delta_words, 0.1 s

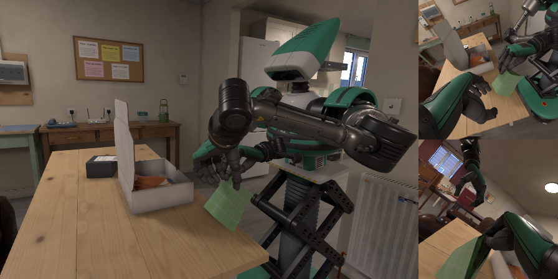R 61 241 626, -61 70 -37, -60 -71 -36, 0, tips 16 42 125, 22 53 127, 6 50 127, -12 47 121, -28 49 109. L 48 195 490, 28 94 20, 55 1 -83, 42, tips 15 -19 124, 21 -75 125, 4 -75 125, -13 -76 121, -27 -78 109. Base. Camera 1205, 1 21 98, 100 -3 0

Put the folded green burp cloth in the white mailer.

R left 3 up 3 tipnear 3 tipleft 5t504541478i497475488m499487493r500500500l500500500 L right 0 open 1t500500500i500500500m500500500r500500500l500500500 B500500500
